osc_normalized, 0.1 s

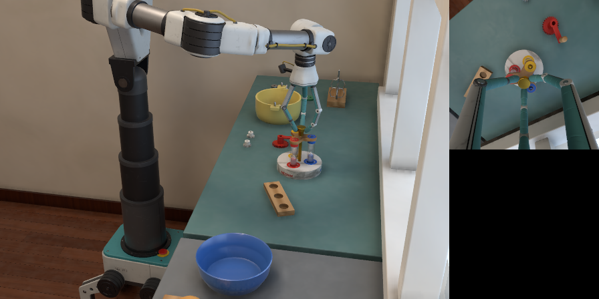R 594 -83 147, 0 0 -100, 84 54 0, 25, tips 0 -19 200, 17 10 199, -17 9 200. Base. Camera 813 -1703 927, -24 85 -47, 96 27 -1

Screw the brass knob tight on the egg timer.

[0.000, 0.000, 0.000, 0.000, 0.000, 0.000, 0.92, 0.000, 0.031, -0.014, -0.036, -0.027, -0.020, 0.038, -0.026, -0.016, 0.000, 0.000, 0.000]
